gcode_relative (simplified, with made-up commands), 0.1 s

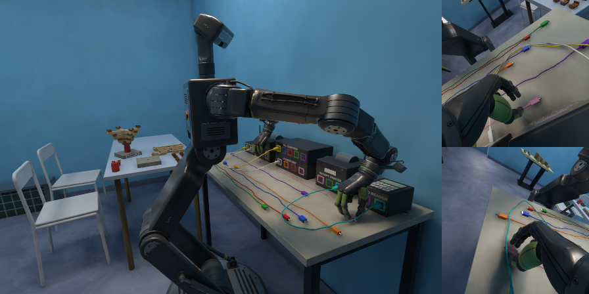R 425 -349 21, -3 -13 -99, -97 24 0, 21, tips 15 29 124, 23 65 125, 6 65 125, -10 40 66, -22 39 59. L 374 318 69, 20 17 -97, 96 15 22, 21, tips 15 -29 124, 23 -65 126, 6 -65 126, -10 -40 66, -21 -39 59. Base. Camera -142 -939 444, 21 95 -24, 97 -23 -5

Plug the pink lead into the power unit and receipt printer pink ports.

T1 G91 G1 X-0.2 Y-0.2 Z-0.3 A0.0 B0.0 C0.0 S20.2
T1 M100 (thumb) 0.0 2.6 0.0
T1 M100 (index) 0.0 -2.1 0.0
T1 M100 (middle) 0.0 -3.2 0.6
T2 G91 G1 X0.0 Y0.0 Z0.0 A0.0 B0.0 C0.0 S21.2
